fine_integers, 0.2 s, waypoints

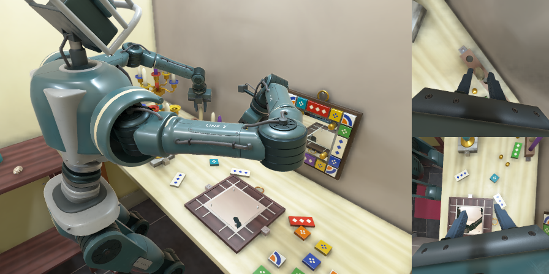R 417 -224 242, -12 41 -90, 96 26 0, 61. L 625 225 105, 24 20 -95, 65 -76 0, 33. Base. Camera -180 -712 707, 57 63 -53, 75 -66 1
41667,-22377,24209,-16763,-21973,-3739,6071,62541,22456,10479,-28165,-10391,-4533,3314,0,0,0

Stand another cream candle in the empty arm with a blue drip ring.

41694,-22321,24213,-16810,-22045,-3628,6071,62541,22456,8479,-28173,-10394,-4559,3314,8,5,0
